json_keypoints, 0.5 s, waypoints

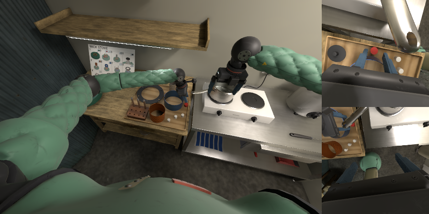R 586 -260 1124, 0 0 -100, 0 -100 0, 110. L 732 -129 891, -6 -39 -92, -99 14 0, 43. Base. Camera 139 3 1556, 60 6 -80, 9 -100 0
{"right": {"points": [586.4, -260.3, 1244.1, 586.2, -195.3, 1124.1, 586.2, -325.3, 1124.1]}, "left": {"points": [738.6, -81.6, 1000.9, 700.6, -124.3, 890.8, 762.8, -133.3, 890.8]}, "base": [0.0, 0.0, 0.000]}

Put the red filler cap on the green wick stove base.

{"right": {"points": [586.6, -260.3, 1244.0, 586.4, -195.4, 1124.0, 586.4, -325.4, 1124.1]}, "left": {"points": [736.1, -95.7, 962.6, 699.8, -132.5, 849.8, 762.1, -141.0, 850.1]}, "base": [0.0, 0.1, 0.000]}
